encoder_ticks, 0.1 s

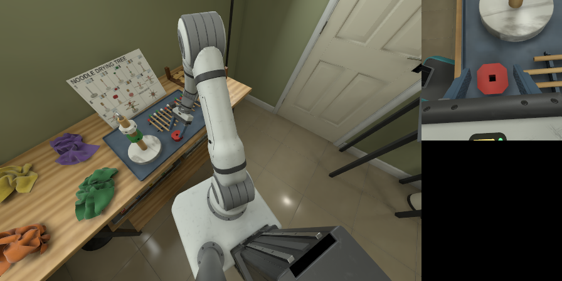R joints 9 36 114 41 61 30, 484 65 60, -24 62 -74, 93 36 0, 71. Torso joints 505. Base. Camera -14 117 673, 48 -26 -84, -47 -88 0
2148,2456,3346,2518,2746,2385,71,505,0,0,2048

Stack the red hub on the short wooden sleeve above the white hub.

2150,2482,3346,2527,2728,2365,71,505,0,0,2048
